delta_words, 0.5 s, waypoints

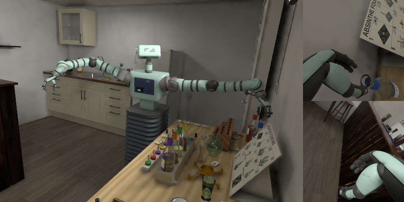R -774 355 1519, 0 100 0, -82 0 -57, 44, tips 12 11 104, 18 68 105, 3 68 106. L 729 357 1188, -1 100 0, -40 0 92, 44, tips 13 -11 104, 18 -68 106, 4 -67 106. Base. Camera 1448, 2 25 97, 100 -6 0

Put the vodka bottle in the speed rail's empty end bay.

R right 1 tipaway 0 open 1t500500500m500501500 L right 1 down 31 away 1 tipaway 0 open 1t500500500i500500500 B500500500
